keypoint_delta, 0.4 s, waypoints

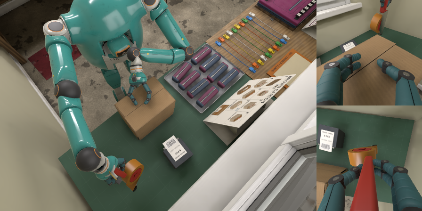R -180 830 43, 20 97 -11, -60 3 -80, 16, tips 0 -18 145, 12 15 146, -12 15 146. L -108 883 382, 12 48 -87, -98 18 -3, 37, tips 0 27 145, 12 -27 146, -12 -28 147. Base. Camera 1096, -2 93 38, 100 2 0

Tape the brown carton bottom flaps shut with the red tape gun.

R482477518500498493518499517t500521490i500485494m500486495 L501507499496504502505501502t500501500i500500500m500500500 B500500500
